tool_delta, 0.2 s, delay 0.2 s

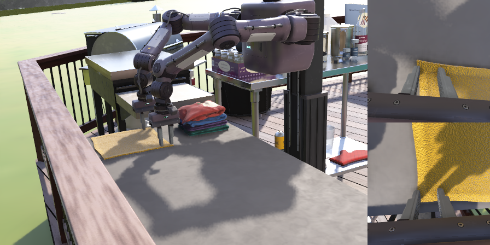R -197 558 1761, 0 100 0, -92 0 -39, 29. L -108 559 1544, 0 100 0, -92 0 -39, 30. Base. Camera 1375, -2 30 95, 100 7 0

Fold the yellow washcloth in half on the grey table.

R500500503500500500494 L500500504501499500492 B500500500
